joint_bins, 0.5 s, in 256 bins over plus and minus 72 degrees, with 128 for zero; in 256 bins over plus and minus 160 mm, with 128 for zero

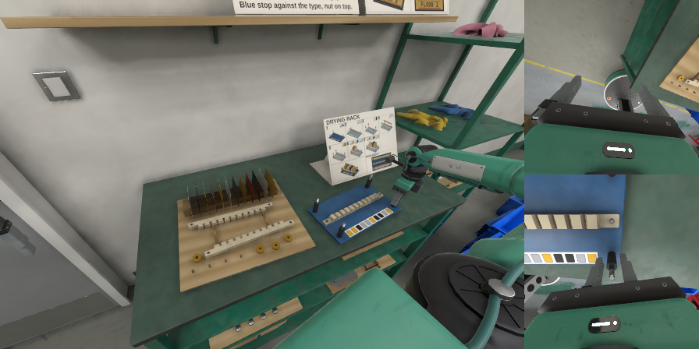R joints 80 101 -102 80 -84 69 -30, 326 -800 46, 0 0 -100, 12 -99 0, 32. L joints 99 55 -87 107 98 -98 53, 553 287 264, 0 0 -100, 0 -100 0, 110. Torso joints 620. Base. Head -32 38. Camera 127 -47 623, 67 -41 -62, -53 -85 0

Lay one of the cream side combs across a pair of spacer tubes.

134 134 142 143 121 147 131 90 128 128 128 128 128 128 128 255 128 128 128 128 128 128
